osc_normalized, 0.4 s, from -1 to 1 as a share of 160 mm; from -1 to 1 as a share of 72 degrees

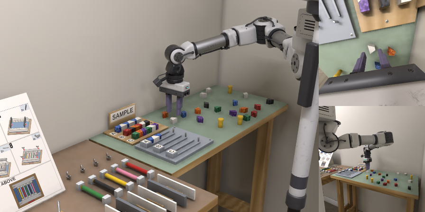R 704 175 51, 0 -1 -100, 95 30 0, 35. Base. Camera -589 1162 701, 76 -54 -36, -57 -82 1

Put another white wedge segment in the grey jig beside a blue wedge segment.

[0.006, -0.001, -0.069, 0.000, 0.000, 0.000, 0.36, 0.000, 0.000, 0.000]
